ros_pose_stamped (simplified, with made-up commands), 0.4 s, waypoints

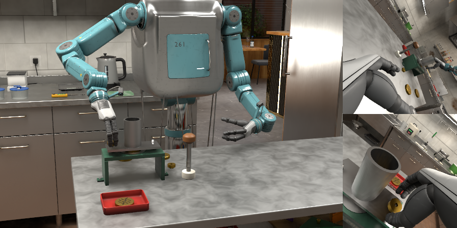R 477 -442 139, 10 10 -99, 99 -11 9, 46, tips 15 15 124, 22 77 125, 4 76 125. L 325 69 97, -37 -92 13, -87 39 31, 96, tips 15 12 123, 21 -106 124, 4 -106 125. Base. Camera 1804 -780 556, -90 37 -23, 38 92 1
right_pose: {position: {x: 0.4775, y: -0.4423, z: 0.1395}, orientation: {x: -0.740, y: -0.669, z: -0.068, w: 0.003}}
right_gripper: {position: 0.0464}
right_thumb: {thumb_x: 0.0147, thumb_y: 0.0154, thumb_z: 0.1239}
right_index: {index_x: 0.0217, index_y: 0.0771, index_z: 0.1249}
right_middle: {middle_x: 0.0041, middle_y: 0.0765, middle_z: 0.1249}
left_pose: {position: {x: 0.3254, y: 0.0692, z: 0.0972}, orientation: {x: 0.451, y: -0.482, z: 0.316, w: 0.681}}
left_gripper: {position: 0.0960}
left_thumb: {thumb_x: 0.0151, thumb_y: 0.0119, thumb_z: 0.1231}
left_index: {index_x: 0.0212, index_y: -0.1056, index_z: 0.1243}
left_middle: {middle_x: 0.0041, middle_y: -0.1062, middle_z: 0.1253}
base: {forward: 0.0000, left: 0.0000, turn_left: 0.000}

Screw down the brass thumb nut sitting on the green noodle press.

right_pose: {position: {x: 0.5056, y: -0.4293, z: 0.1423}, orientation: {x: -0.718, y: -0.687, z: -0.117, w: 0.004}}
right_gripper: {position: 0.0461}
right_thumb: {thumb_x: 0.0154, thumb_y: 0.0161, thumb_z: 0.1240}
right_index: {index_x: 0.0216, index_y: 0.0773, index_z: 0.1249}
right_middle: {middle_x: 0.0041, middle_y: 0.0771, middle_z: 0.1249}
left_pose: {position: {x: 0.3257, y: 0.0696, z: 0.0969}, orientation: {x: 0.451, y: -0.482, z: 0.316, w: 0.681}}
base: {forward: -0.0001, left: -0.0001, turn_left: 0.000}
